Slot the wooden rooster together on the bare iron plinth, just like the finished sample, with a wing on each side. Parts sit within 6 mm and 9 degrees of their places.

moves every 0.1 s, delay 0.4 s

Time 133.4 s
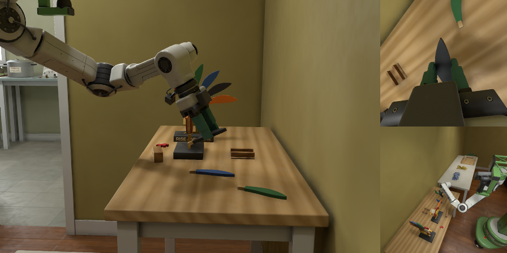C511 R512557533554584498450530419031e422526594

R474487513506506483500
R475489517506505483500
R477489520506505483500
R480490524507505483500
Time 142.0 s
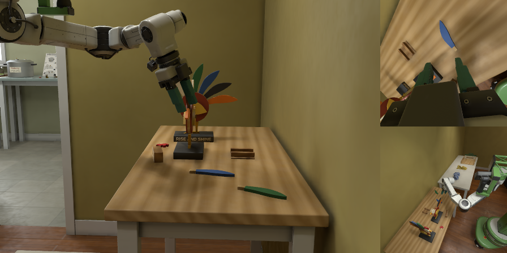C511 R499543545531594512444528422046e428494602

R511523509501491517500
R511523509502492516500
R511523508502492516500
R510523507502491517500
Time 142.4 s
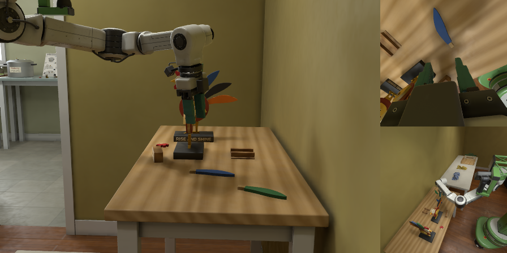C511 R505553549504599513449513415046e438496593

R508524506503491517500
R506524506504492515500
R504524505503494511500
R503522503502497507500
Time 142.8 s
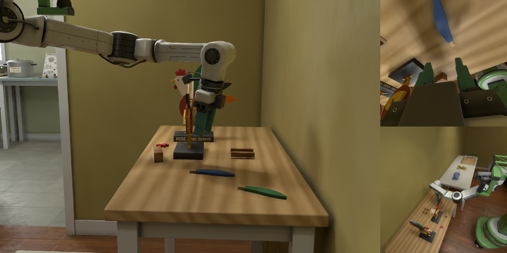C511 R509563552477596514458503409046e448499579

R501513502501499503500
hold
R500500501
hold
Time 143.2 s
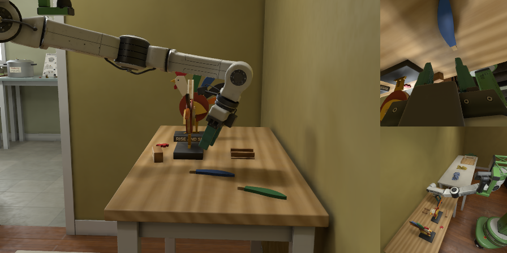C511 R511573554459590514466499406046e456503562

B500499500
B504492500
B511483500
B515479500
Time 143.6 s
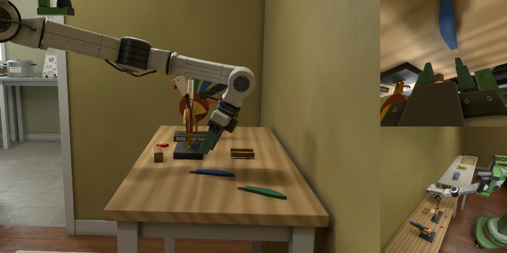C511 R511574554458590515466500406046e457503561

B513483500
hold
hold
hold
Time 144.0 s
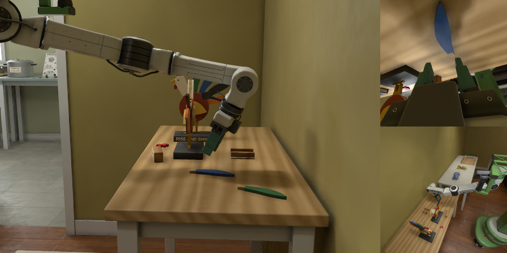C511 R515574547459590515466500406046e460503554

hold
hold
hold
R500512502
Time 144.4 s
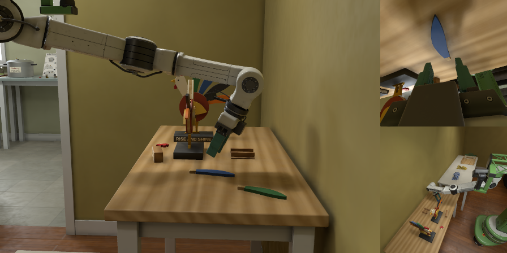C511 R516574546459590515466500406046e462503553

R501524503
R500526502
R500521501
R500517501
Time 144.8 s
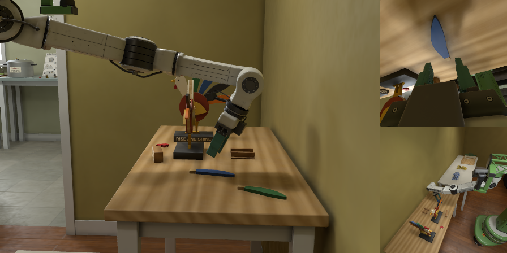C511 R517576546459590515466500406046e462504552

R500514500
R500509500
R500506500
hold
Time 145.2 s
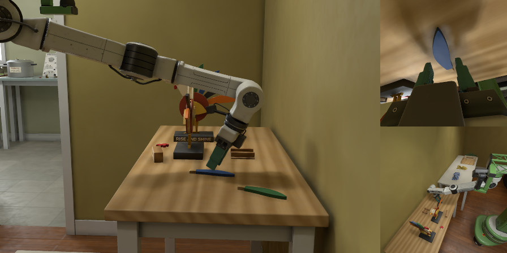C511 R517586547458590515466499406046e463508546

hold
hold
hold
hold
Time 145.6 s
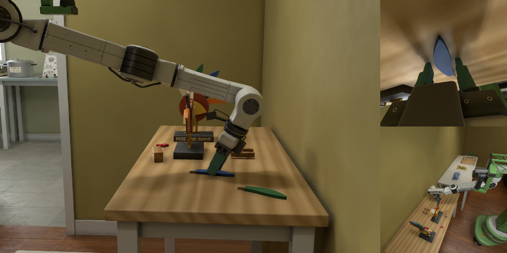C511 R517589547458590515466500406046e463509543

R501499500
hold
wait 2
R499500501500500500460
R499500500500500500460
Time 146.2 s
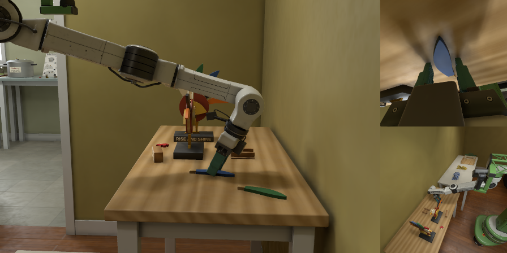C511 R517589546459590515466500406046e463509542

R500500500500500500460
hold
R500499500500500500464
hold
R500498500
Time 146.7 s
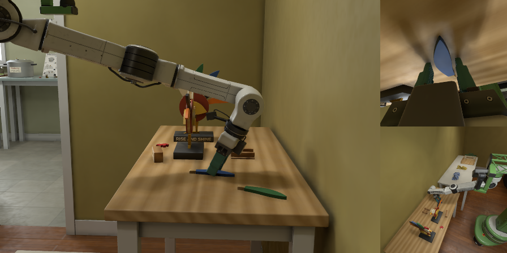C511 R517589547459590515466500406041e463509542

R500494500
R500488500
R500483500
R500481500
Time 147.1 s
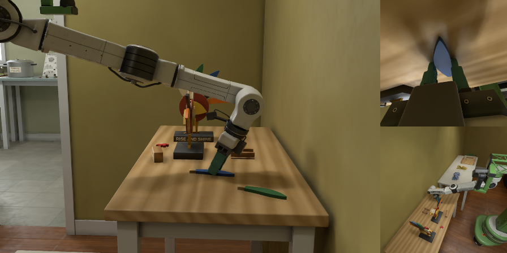C511 R517589547459590515466500406031e463509542

R499487500
R499495500
hold
hold
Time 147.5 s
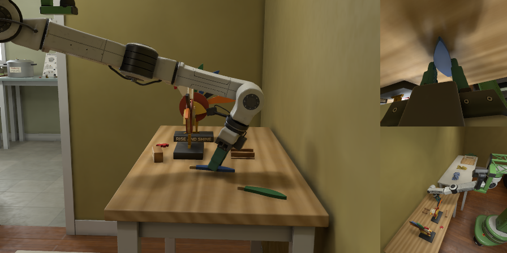C511 R517583547459590515466500406031e462507548

R498488499
R495475499
R488463499500500498500e490482538
R481459498501500497500e485478545
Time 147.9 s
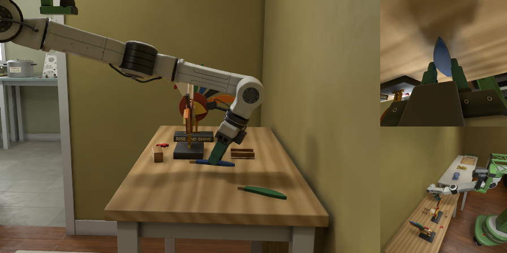C511 R517581547459590515466500406031e462506549

R478462498502501493500e481474547
R479469498502503488500e477475546
R479473499502504484500e475478543
R479474499502503483500e472487539
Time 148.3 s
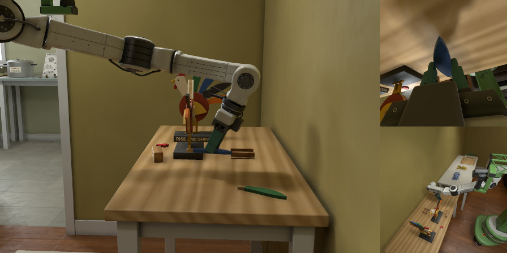C511 R512568546461591516465502406031e458500563

R479474499502503483500e471497534
R480473501503504482500e471502530
R480473504503504482500e470506527
R480473507503504483500e470505525
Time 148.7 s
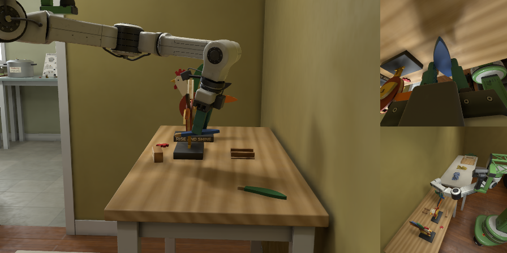C511 R503556545483596521462513408031e447491582

R481474510503504483500e469501524
R482475513503504482500e467503522
R483475518503503482500e462501524
R485477522503503482500
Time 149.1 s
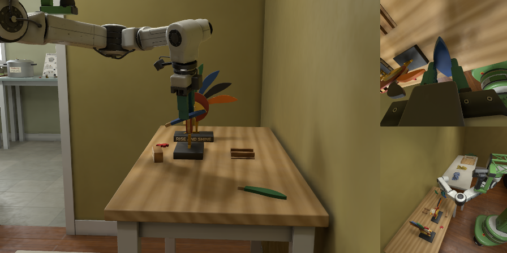C511 R495544547510596525463527411031e434493594

R487480525503504483500
R488483528503504483500
R490488531502504482500
R492492533502504482500
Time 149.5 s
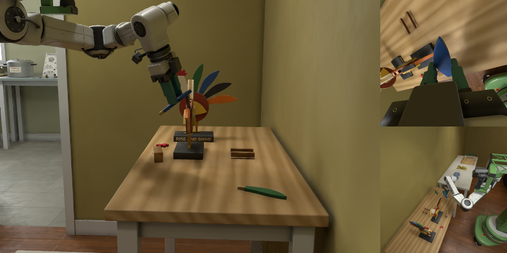C511 R487534554537589528467541415031e418493604

R493496534503504482500
R495500534503504482500e432521502
R497503535503504482500
R498505534503504482500
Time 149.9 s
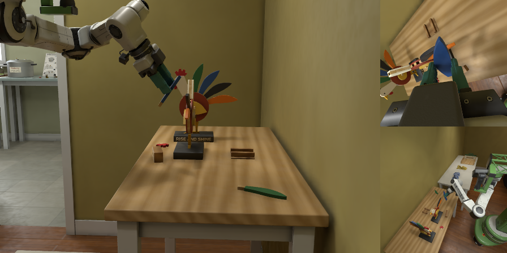C511 R483528567560575529475552418031e393497611

R502507533502504482500
R508507532502504482500
R513505524502504485500
R517503514502503489500
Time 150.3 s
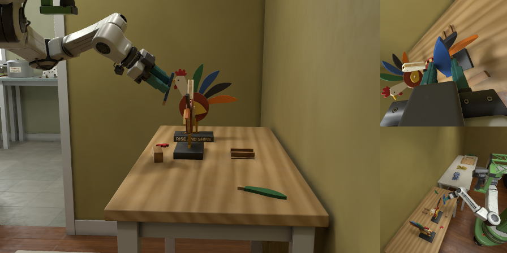C511 R482529582579555527485561422031e365507609

R516502507501501494500
R511501503
R505499500500500499500
hold
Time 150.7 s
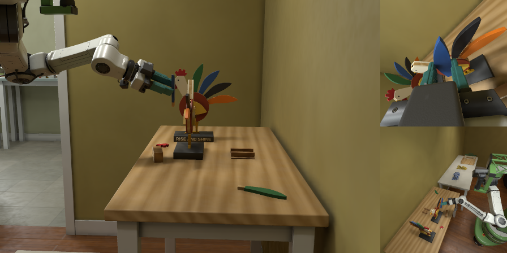C511 R487531592590536524494565425031e354517604

hold
R500500500
hold
hold
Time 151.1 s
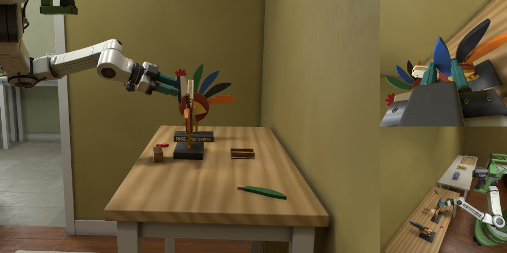C511 R490532593591533524496566425031e356519603

R501495497
R502491495
R505487493501500500500
R509486492
R514490494
R515495497
R512500500
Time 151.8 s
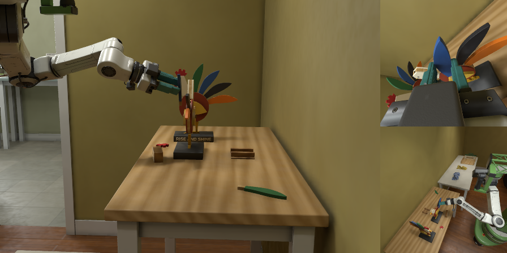C511 R490529592591533524496566425031e359518604

R508504501
R504506503
R501506502
R500506502
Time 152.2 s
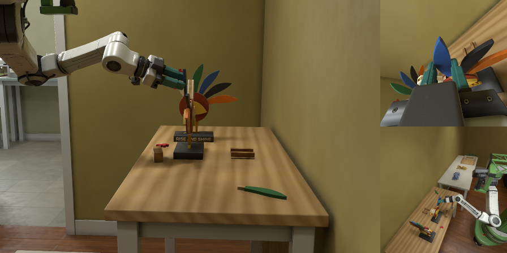C511 R496526590591533524496566425031e366518606

R500507502501500500500
R500509502502500500500
R499510501503500500500
R499508499504500500500
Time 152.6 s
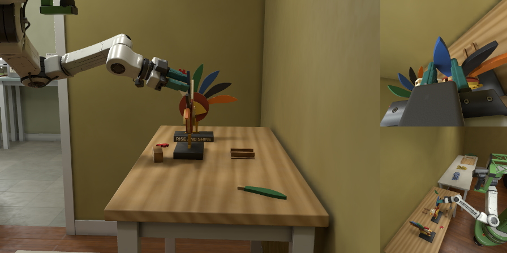C511 R497528591591533524496566425031e366519605

R499505497504500500500
R499502498503500500500
hold
hold
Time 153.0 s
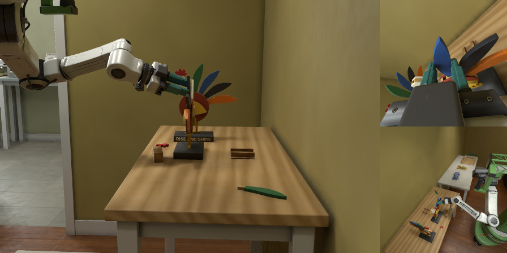C511 R497532591591532526496569428031e365522604

R500501500
R500501500500500500510
R500501500500500500506
hold
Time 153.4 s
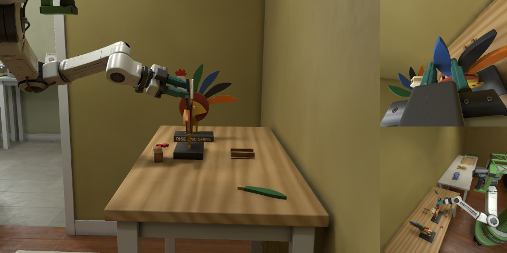C511 R497533591591531527496572430031e365523603

hold
hold
hold
R500498499
R500496497
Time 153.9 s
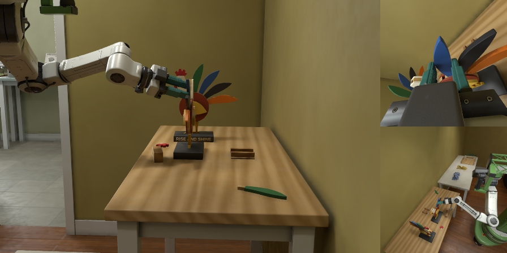C511 R497533591591531527496572430037e365523603

R499494494
R496492491
R490491490
R478492492e482494500
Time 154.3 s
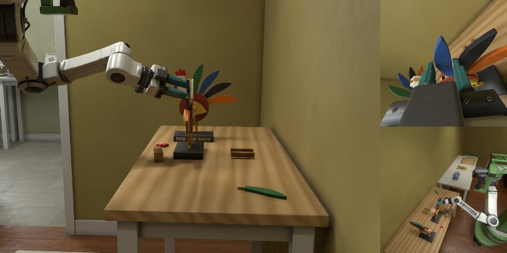C511 R497533590591531527496572430037e365523603

R471493494e472492500
R479496497e479495499
Re492499499
R499500500
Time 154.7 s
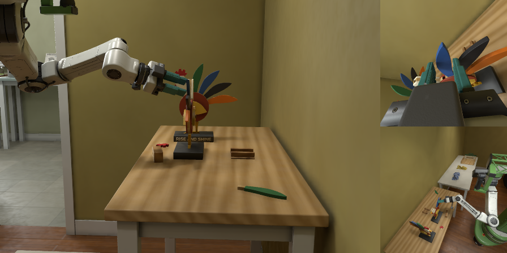C511 R492529586591531527496572430037e362522603

hold
R500500498499500501509
R502501487499501503500
R503503474498502505500
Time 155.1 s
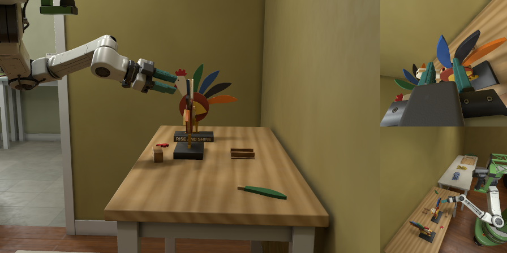C511 R487528586591531527496572430037e357521603

R505507460496502509500
R506510451495502512500
R507512446495503513500
R508513446495503512500
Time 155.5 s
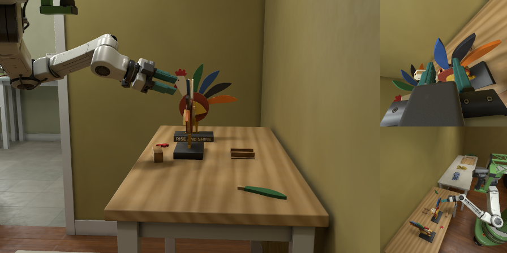C511 R488529580590535525492570429041e361521604

R512515447495503512500
R517517450495503513500e565501488
R523519454495503513500e563499484
R528521458495503513500e558500480
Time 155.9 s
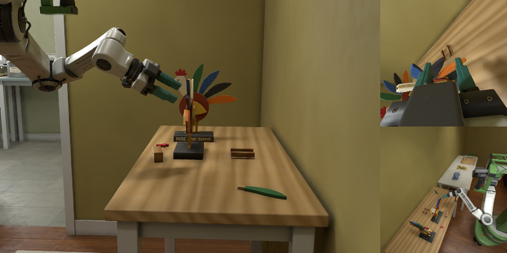C511 R491534558583552518478562425046e383523604

R533523464495503513500
R536524470495503512500
R540524476495503512500
R542525480495503512500
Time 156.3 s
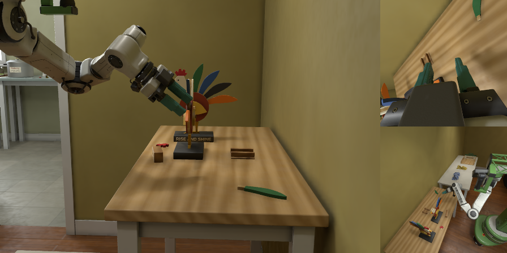C511 R500542538572568510463550422046e409523597

R543525481495503512500
R542525481495503512500
R542524479495503512500e538490467
R542522477495503512500
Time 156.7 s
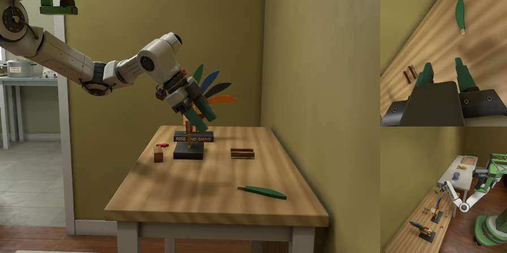C511 R517553527559581502452537420046e428523586

R540521474495503512500
R537521471495503512500
R532521471496502511500
R527521474496502509500
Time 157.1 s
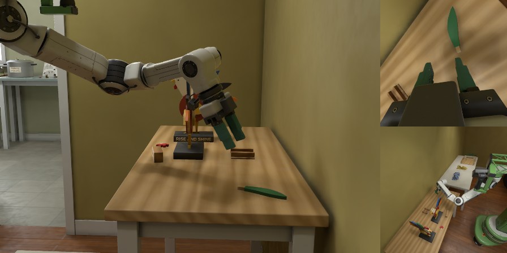C511 R535564518542591493443521421046e445520572

R519523480497502507500e518496452
R511525488498501505500
R504521495499500503500
R502509500
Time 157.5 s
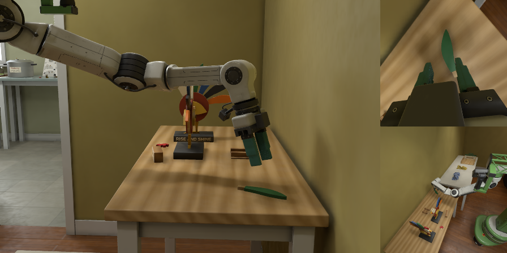C511 R549573505525596486438505422046e459515549

hold
hold
hold
hold
